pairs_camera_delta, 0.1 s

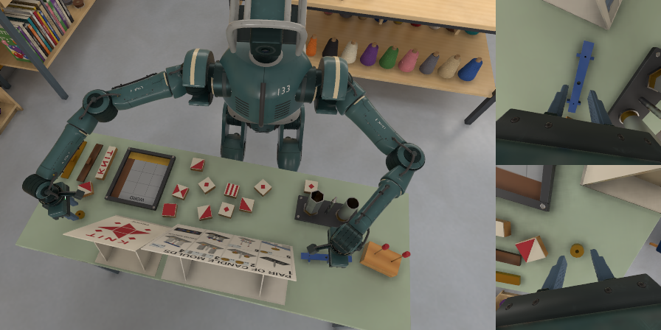R -615 162 1107, 2 47 88, 29 84 -46, 46. L 270 293 1024, 1 47 88, 7 -88 46, 38. Base. Camera 1890, -1 -47 -88

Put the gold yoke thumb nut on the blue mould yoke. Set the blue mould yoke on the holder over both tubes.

R: position x=+0 y=+1 z=+0 rotation rx=+0.0 ry=-0.3 rz=-0.1 | L: position x=+0 y=+0 z=+0
